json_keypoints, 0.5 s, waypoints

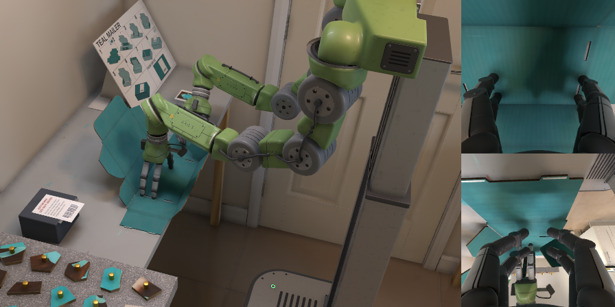R 499 -136 37, -1 67 -74, -100 -1 0, 28, tips 18 -22 147, 18 22 147, -18 22 147, -18 -22 147. L 541 50 15, 0 0 -100, 0 100 0, 126, tips 18 73 147, 18 -73 147, -18 -73 147, -18 74 146. Base. Camera 62 1290 1135, 16 -78 -61, -96 -26 7
{"right": {"points": [500.2, -217.1, 125.2, 523.3, -136.0, 36.4, 474.9, -136.5, 36.6], "thumb": [18.2, -22.0, 146.6], "index": [18.4, 22.3, 146.8], "middle": [-18.4, 21.9, 146.8], "ring": [-18.4, -22.1, 146.9]}, "left": {"points": [540.7, 50.3, 135.0, 541.0, 123.2, 14.9, 541.3, -22.9, 15.1], "thumb": [18.4, 73.3, 147.0], "index": [18.4, -72.7, 146.8], "middle": [-18.4, -72.9, 146.7], "ring": [-18.4, 73.7, 146.4]}, "base": [0.0, 0.0, 0.000]}

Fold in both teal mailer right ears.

{"right": {"points": [553.4, -244.1, 124.8, 575.9, -163.1, 35.9, 528.5, -163.6, 36.1], "thumb": [18.2, -22.0, 147.2], "index": [18.4, 22.1, 145.9], "middle": [-18.4, 21.7, 147.1], "ring": [-18.4, -22.8, 146.1]}, "left": {"points": [538.2, 51.2, 127.2, 539.2, 119.2, 7.3, 538.0, -16.6, 7.1], "thumb": [17.4, 72.5, 147.0], "index": [18.4, -69.6, 147.9], "middle": [-18.4, -73.0, 146.3], "ring": [-18.4, 71.8, 147.0]}, "base": [0.0, 0.7, 0.000]}
